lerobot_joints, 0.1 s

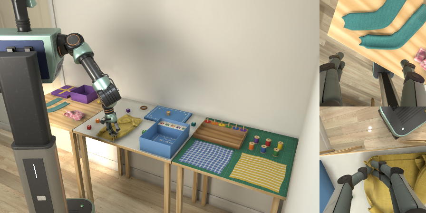R joints -45 33 115 17 -75 -38, 150 -390 842, -11 -15 -98, 56 81 -19, 0, tips 0 -9 146, 12 3 146, -12 4 147. L joints 24 0 77 0 -101 90, 544 237 946, 0 0 -100, 0 -100 0, 126, tips 0 75 145, 12 -74 147, -12 -74 147. Torso joints 881. Base. Camera -1449 -622 1819, 90 -3 -44, -3 -100 0
{"right_j1.pos": -45.5, "right_j2.pos": 33.1, "right_j3.pos": 115.4, "right_j4.pos": 17.4, "right_j5.pos": -75.2, "right_j6.pos": -38.4, "right_grip.pos": 0, "right_thumb_x.pos": 0.0, "right_thumb_y.pos": -9.2, "right_thumb_z.pos": 145.5, "right_index_x.pos": 11.5, "right_index_y.pos": 2.9, "right_index_z.pos": 145.9, "right_middle_x.pos": -11.5, "right_middle_y.pos": 3.9, "right_middle_z.pos": 146.5, "left_j1.pos": 24.0, "left_j2.pos": 0.0, "left_j3.pos": 77.0, "left_j4.pos": -0.1, "left_j5.pos": -101.1, "left_j6.pos": 90.0, "left_grip.pos": 100, "left_thumb_x.pos": 0.0, "left_thumb_y.pos": 75.1, "left_thumb_z.pos": 145.4, "left_index_x.pos": 11.5, "left_index_y.pos": -74.1, "left_index_z.pos": 146.5, "left_middle_x.pos": -11.5, "left_middle_y.pos": -74.1, "left_middle_z.pos": 146.5, "t1.pos": 881.5, "forward.pos": 0.0, "left.pos": 0.0, "turn_left.pos": 0.0}

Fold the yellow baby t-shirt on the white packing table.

{"right_j1.pos": -41.9, "right_j2.pos": 26.3, "right_j3.pos": 115.2, "right_j4.pos": 9.7, "right_j5.pos": -82.6, "right_j6.pos": -42.0, "right_grip.pos": 0, "right_thumb_x.pos": 0.0, "right_thumb_y.pos": 15.5, "right_thumb_z.pos": 131.7, "right_index_x.pos": 11.5, "right_index_y.pos": -13.9, "right_index_z.pos": 137.1, "right_middle_x.pos": -11.5, "right_middle_y.pos": -15.2, "right_middle_z.pos": 136.5, "left_j1.pos": 24.0, "left_j2.pos": 0.0, "left_j3.pos": 77.0, "left_j4.pos": -0.1, "left_j5.pos": -101.1, "left_j6.pos": 90.0, "left_grip.pos": 100, "left_thumb_x.pos": 0.0, "left_thumb_y.pos": 75.2, "left_thumb_z.pos": 145.4, "left_index_x.pos": 11.5, "left_index_y.pos": -74.1, "left_index_z.pos": 146.5, "left_middle_x.pos": -11.5, "left_middle_y.pos": -74.1, "left_middle_z.pos": 146.5, "t1.pos": 881.5, "forward.pos": 0.0, "left.pos": -0.1, "turn_left.pos": 0.0}
